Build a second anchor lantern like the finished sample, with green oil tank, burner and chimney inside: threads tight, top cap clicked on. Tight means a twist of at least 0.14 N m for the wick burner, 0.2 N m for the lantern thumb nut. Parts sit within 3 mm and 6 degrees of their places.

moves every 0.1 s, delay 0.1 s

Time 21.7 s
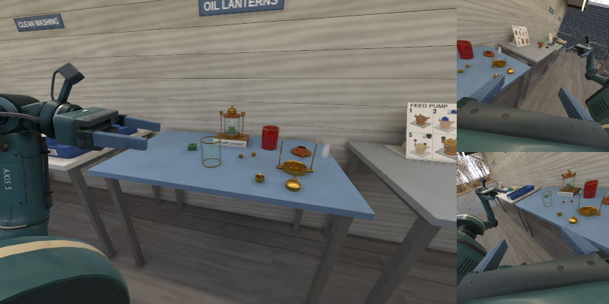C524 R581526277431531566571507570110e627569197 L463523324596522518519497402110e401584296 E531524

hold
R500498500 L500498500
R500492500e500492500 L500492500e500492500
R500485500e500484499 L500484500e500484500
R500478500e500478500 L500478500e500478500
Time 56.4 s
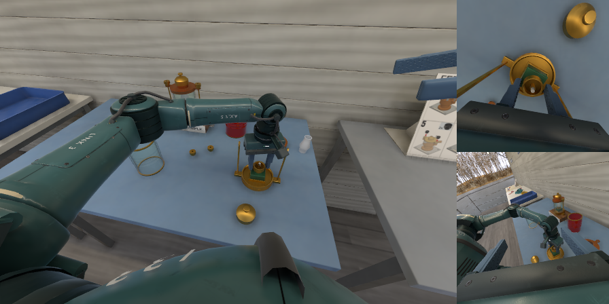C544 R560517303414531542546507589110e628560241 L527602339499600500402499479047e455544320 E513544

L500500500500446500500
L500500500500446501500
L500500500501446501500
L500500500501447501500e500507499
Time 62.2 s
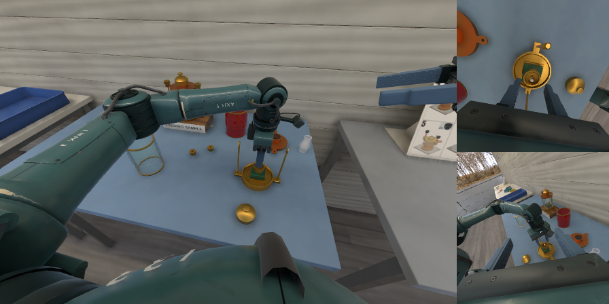C544 R563527315422536550556508582081e627562241 L526590338504600500478500402047e451540320 E513544

R512538538497512495500 L483461495498494485500
R512539537497511495500 L479466496498493483500
R511539536497511495500 L477472497499493483500
R511539536497511495500 L475479497499493483500
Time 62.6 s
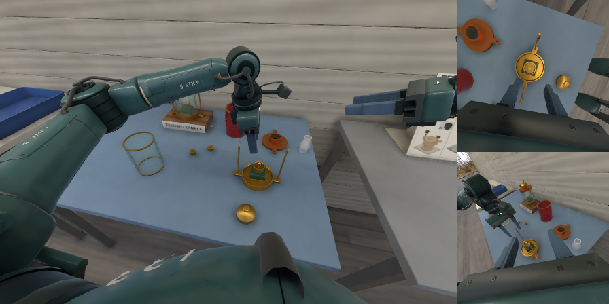C544 R568543331433544560569507572060e626564242 L519573337526597500487503401047e434538320 E513544

R512539535497511496500 L474484497498493483500
R512539535497511496500 L472490496498494482500
R511540534497511495500 L471495495498494482500
R511540534497510495500 L469501494499493483500
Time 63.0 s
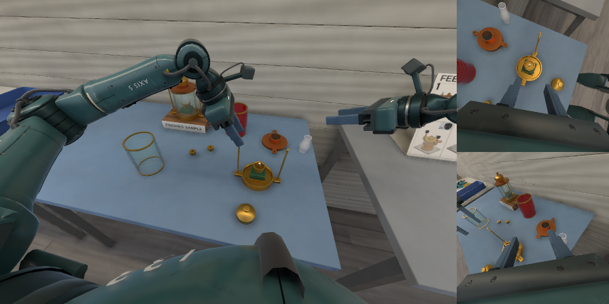C544 R573559346446550567580506560060e622568247 L507566335549587502498504400047e412542312 E513544

R511541533497510496500 L469506492499493483500
R511541533497510496500 L470510490498494484500
R511540532497510496500 L473511489498495486500
R510536529498509496500 L480509491499496490500
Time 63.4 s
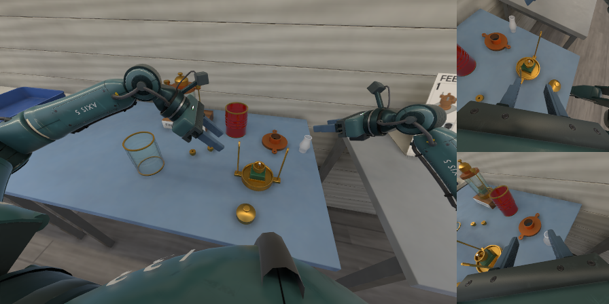C544 R577577360459557572588503548060e617572253 L494568332569572507508502400047e391547296 E513544

R509531524498508496500 L488507494500497494500
R506522517498506497500 L495504497500499497500
R504514511499504499500 L498501499
R502506506
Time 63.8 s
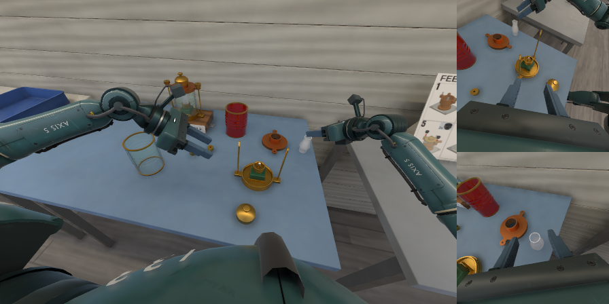C544 R581590370470561573593500538060e611574259 L488571329576565510513501401047e383547286 E513544

R501502502
hold
hold
R498502503
R495505506500501499500
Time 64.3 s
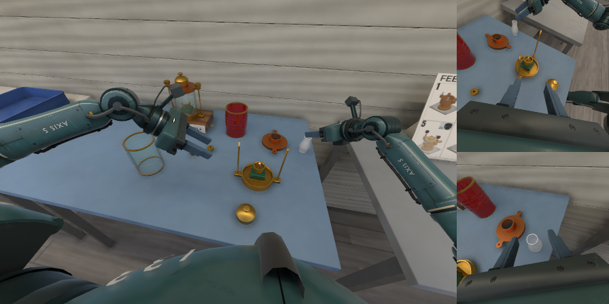C544 R581591372471561574593500536060e610574260 L488571329576565510513500401047e383547286 E513544

R493508508
R493511508
R496514506
R497515504500500500488
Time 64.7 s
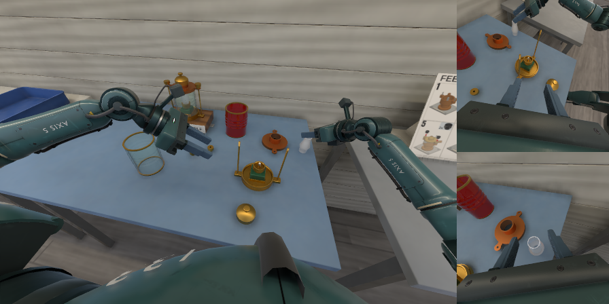C544 R579595375472561574594500535060e607575262 L488571329576565510513500401047e383547286 E513544

R499518501
R500518500
R500513500
hold
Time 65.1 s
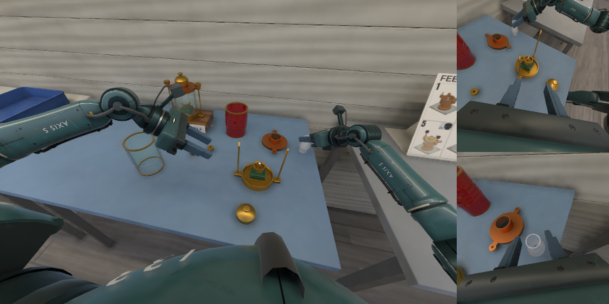C544 R578602376472561574594500535048e606577262 L488571329576565510513500401047e383547286 E513544

hold
R500500499500500500477
hold
hold
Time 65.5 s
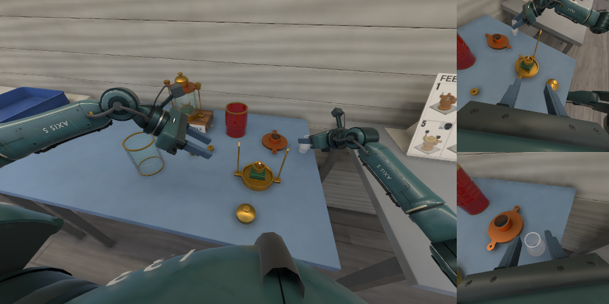C544 R578603376472561574594500535043e605578262 L488571329576565510513500401047e383547286 E513544

hold
hold
hold
R500500500500500500494
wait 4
R500495500
R499489500
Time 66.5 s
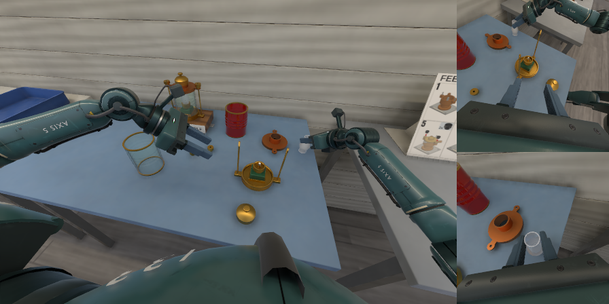C544 R578603376472561574594500535029e605578262 L488571329576565510513500401047e383547286 E513544

R494481497
R486475493e501498500
R475472488500499500500
R465471485
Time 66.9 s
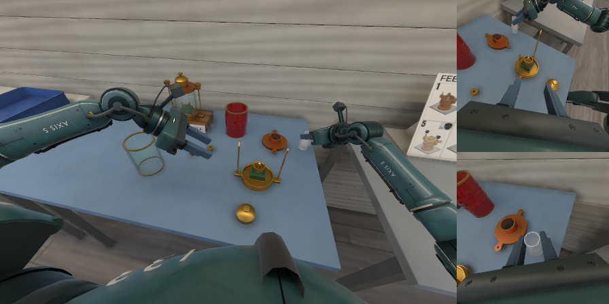C544 R576596374472561574594500535029e606577262 L488571329576565510513500401047e383547286 E513544

R459470485
R456467486500499500500
R455466487
R456466488500499499500
